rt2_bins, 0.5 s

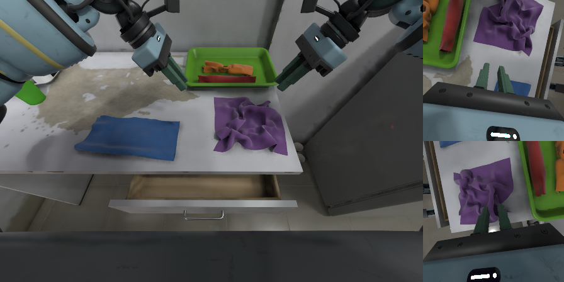R 581 -189 244, 0 50 -87, 100 0 0, 20. L 583 77 244, 0 -49 -87, -100 -1 0, 20. Base. Head 0 57. Camera 233 -1 498, 54 0 -84, 0 -100 0

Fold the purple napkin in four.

0 128 128 128 128 128 128 209 128 128 128 128 128 128 209 123 117 128 128 128
